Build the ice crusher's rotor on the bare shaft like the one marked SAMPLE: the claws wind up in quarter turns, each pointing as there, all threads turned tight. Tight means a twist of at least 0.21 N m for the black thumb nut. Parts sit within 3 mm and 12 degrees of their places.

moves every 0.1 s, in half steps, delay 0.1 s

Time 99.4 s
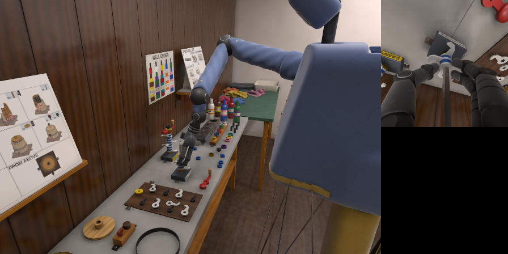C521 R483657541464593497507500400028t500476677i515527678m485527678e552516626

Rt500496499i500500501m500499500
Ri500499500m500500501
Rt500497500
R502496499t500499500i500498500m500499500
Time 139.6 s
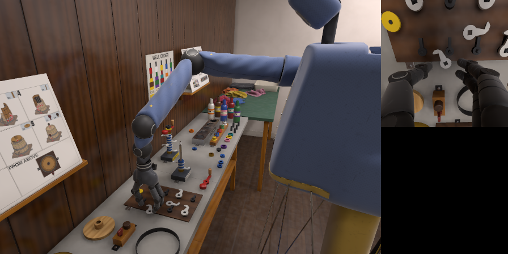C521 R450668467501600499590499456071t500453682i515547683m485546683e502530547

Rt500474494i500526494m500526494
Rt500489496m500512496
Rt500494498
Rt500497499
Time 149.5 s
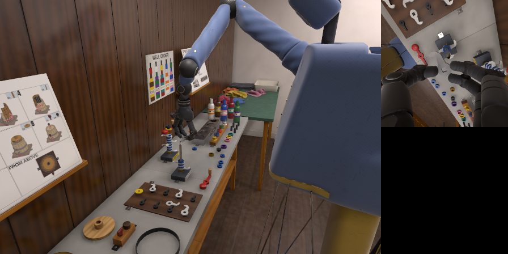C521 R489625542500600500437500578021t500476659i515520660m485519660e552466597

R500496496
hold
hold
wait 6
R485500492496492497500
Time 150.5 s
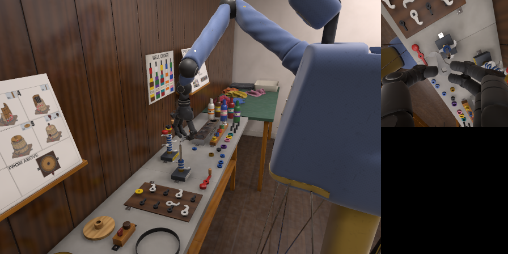C521 R489625542500600500437500578021t500476659i515520660m485519660e552466597

R469504486495486494500
R467510487495488494500
R480514490
R493514494500498500500
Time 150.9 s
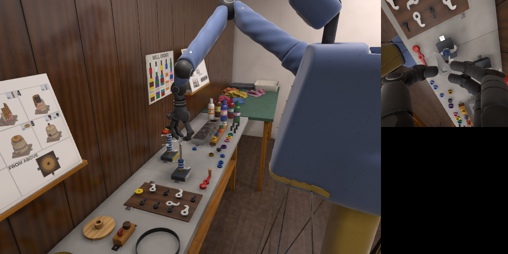C521 R484626540503600497432504573021t500476659i515520660m485519660e548469595

R498516496
R501522497
R501528497
R501526497
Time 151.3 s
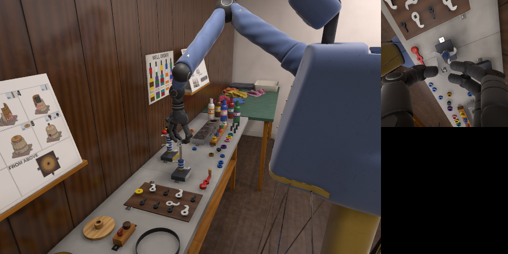C521 R483630540504600497431505573021t500476659i515520660m485519660e545472595

R501522497
R502524499i500498500m500498499e487518502
R501532497e482524500
R503550496e475540503
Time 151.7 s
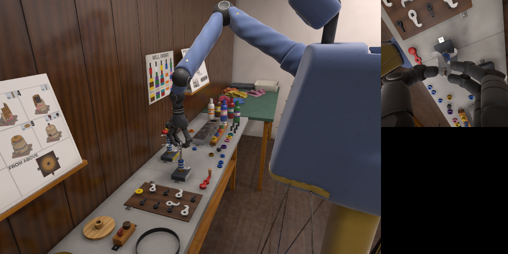C521 R483636540504600497432505573020t500476659i515520660m485518659e543476595

R503566496i500497499e469554506
R501566497t500504498i500496498m500497499
R501554497e480560518
R501536497e490556527
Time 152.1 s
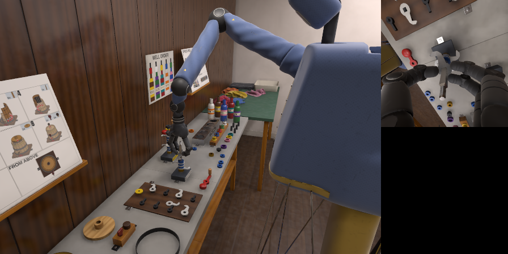C521 R483649540504600497431505573020t500476658i515520661m485518659e537484595

R503522496e497546526
R503508496
hold
hold
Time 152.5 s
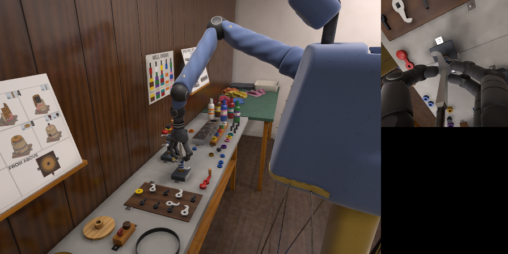C521 R483654540504600497432505573020t500476659i515520660m485518659e536493599

Rt500503499i500497499m500498500
R501498497t500501500i500499500m500499500
Rt500499500i500501500m500501500
Rt500497500i500502500m500502500
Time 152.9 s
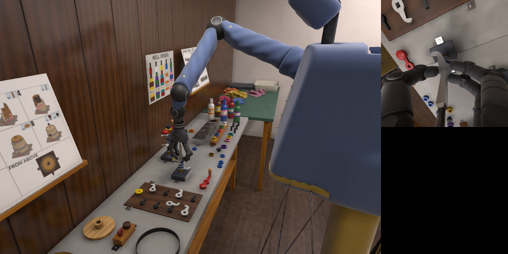C521 R483654540504600497432504573020t500476659i515520661m485518660e536493599

Rt500496500i500504500m500504500
Rt500495500i500505500m500505500
Rt500496500i500506500m500508500
hold
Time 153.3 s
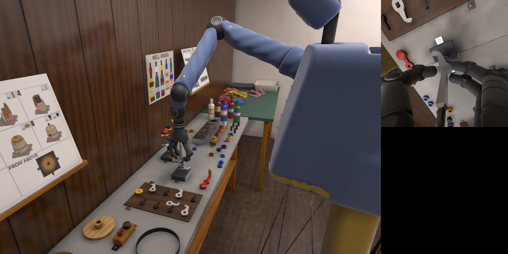C521 R483655540504600497432504573028t500472659i515524661m485521660e536493599

Ri500503499
Rm500502500
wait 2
R501496497t500502500
R505484502t500504499i500499500m500499500
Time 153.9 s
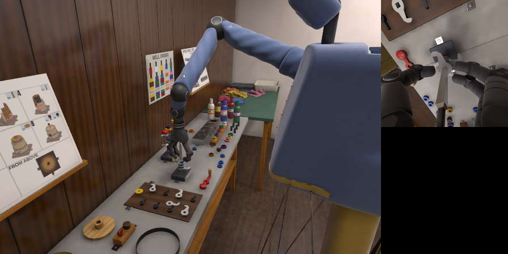C521 R483654540504600497432504573036t500470659i515528660m485528660e536493599

R515472508500502500500t500502500i500498500
R533468527500512500500t500501500i500499500
R552474544500524500500t500503499i500498499m500497499
R571486562501542502500t500499500i500499500m500499500
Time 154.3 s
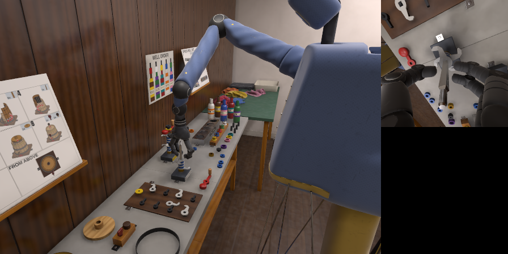C521 R486650543503600497434504575032t500472659i515527660m485527660e540489603

R582498570503556501500t500499500e575506579
R583506569503564501500i500500501e576512577
R581508564503566501500e576518572
R577512561504568498500e574522569
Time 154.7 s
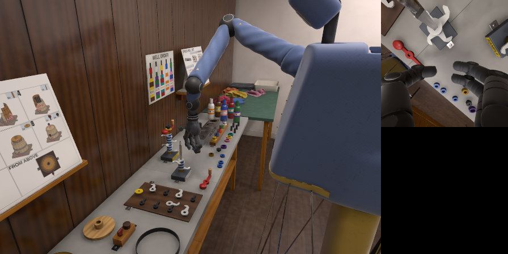C521 R502649557501600497466503594031t500472658i515526660m485526660e556489618

R575512560504568498500e574524563
R574514558504568500500e574522558
R575514560504568500500e577522555
R577516561504568498500e580524553
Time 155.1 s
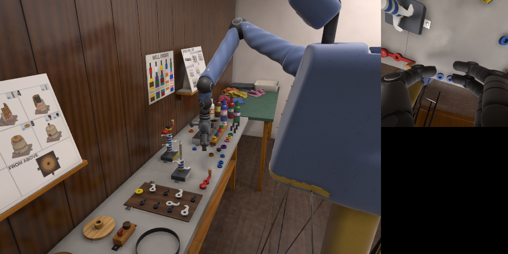C521 R518653570500600499515501599032t500472658i515527660m485526660e572494632

R578518563504568498500e585530553
R581520564504564498500e590530550
R579522564504558498500
R567524552502544499500e597556551
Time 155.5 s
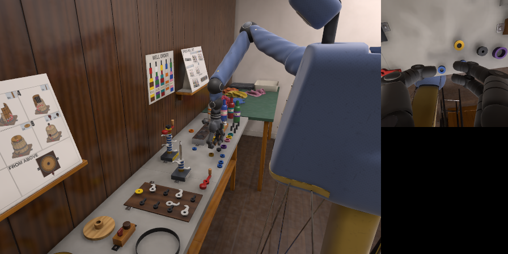C521 R534657584500600500559500580032t500472658i515527660m485526660e590499643

R549526539502530499500e591580552
R528528522501516497500e560584538
R512528507e528570522
R502516499502500499500e515542513
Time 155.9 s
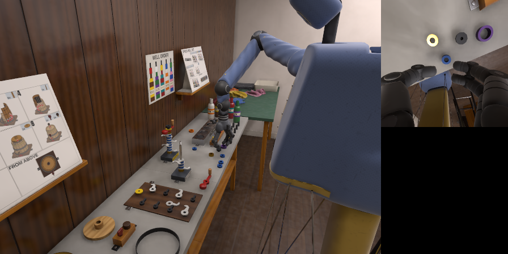C521 R545663594501600500577499564032t500472658i515527660m485526660e607512652

R500504496
hold
hold
Rt500500501m500501501
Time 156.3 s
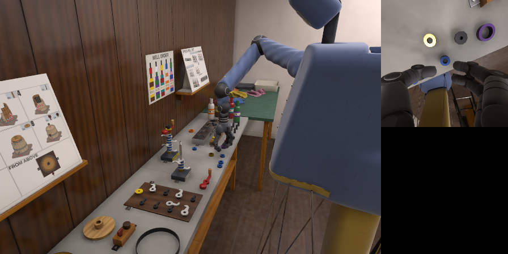C521 R546665594502600501577498563032t500472658i515527660m485526660e609517654

Rt500493508i500508507m500508508
Rt500475517i500527517m500527517
Rt500452518i500549518m500549518
Rt500450510i500553509m500553509
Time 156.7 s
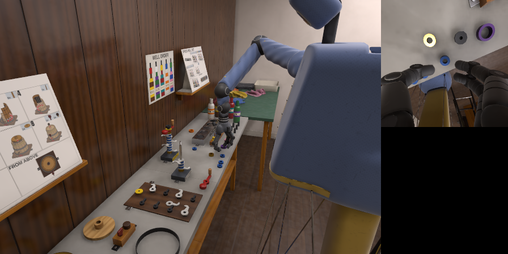C521 R546665594502600501577498563051t500463668i515537669m485537669e609517654

hold
Rt500482498i500517498m500517498
Rt500491498m500505499
hold
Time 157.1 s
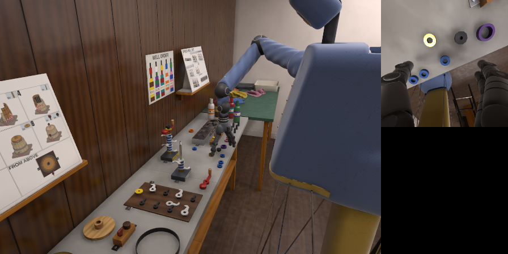C521 R546665594501600501577498563152t500413678i515589678m485589679e609517654

Rt500503500i500496500m500496500
Rt500512500i500488500m500488500
hold
Rt500509499i500490499m500490499
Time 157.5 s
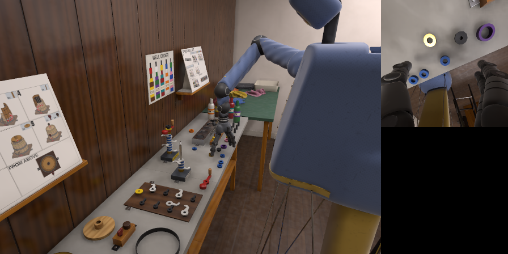C521 R546665594501600501577498563148t500414678i515585679m485584679e609517654

Rt500507499i500490499m500490499
Rt500506500i500489500m500489500
Rt500506500i500488500m500488500
Rt500507500i500488500m500488500
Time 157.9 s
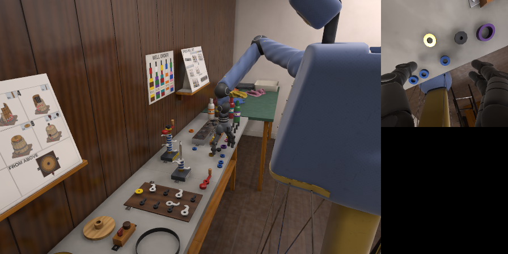C521 R546665594501600501577498563123t500425677i515571678m485570678e609517654

Rt500507500i500488500m500489500
Rt500508500i500488500m500488500
Rt500508500i500488500m500488500
Rt500509500i500488500m500488500
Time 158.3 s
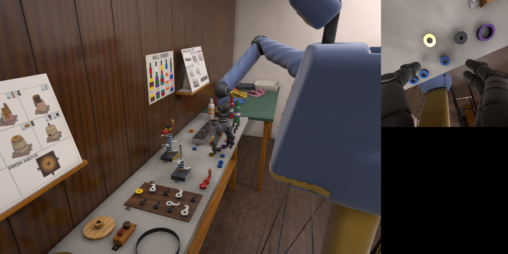C521 R546665594501600501577498563100t500434677i515556678m485556678e609517654

Rt500509500i500488500m500488500
Rt500510500i500488500m500488500
Rt500509500i500488500m500488500
Rt500511500i500488500m500488500
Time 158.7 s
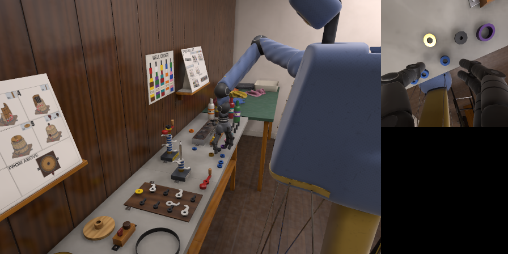C521 R546665594501600501577498563074t500445677i515541678m485541678e609517654

Rt500512500i500489500m500489500
Rt500512500i500495500m500495500
Rt500512500i500496500m500496500
Rt500513500
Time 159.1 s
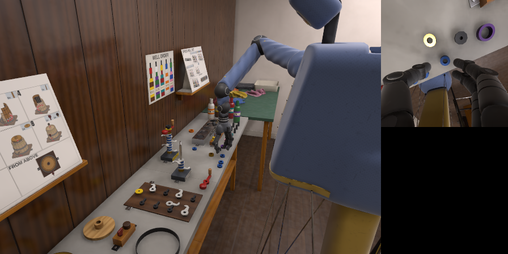C521 R546665594501600501577498563047t500459677i515529678m485529678e609517654

Rt500503499i500496499m500496499
Rt500508497i500492498m500492498
Rt500503500i500499500m500499500
Rt500509498i500497499m500496499
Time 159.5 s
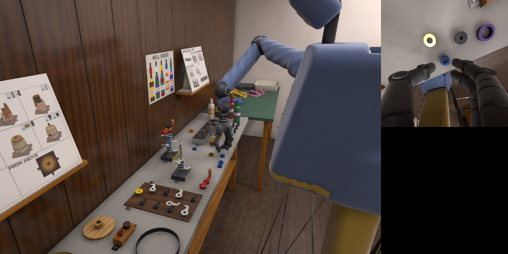C521 R546665594501600501577498563033t500469676i515525677m485524677e609517654

Rt500500501i500504501m500504501
Rt500499501i500503501
hold
hold
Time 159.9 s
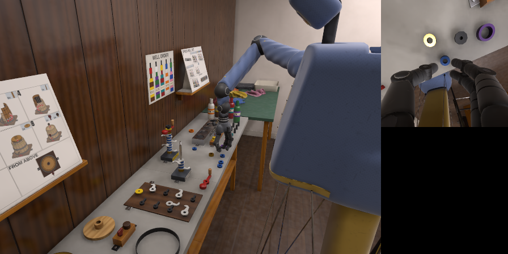C521 R546665594501600501577498563030t500473676i515525678m485525678e609517654

hold
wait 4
R499504498500512500500e515526508
R497510499500524500500e519550511
R497516499500536500500e527570516
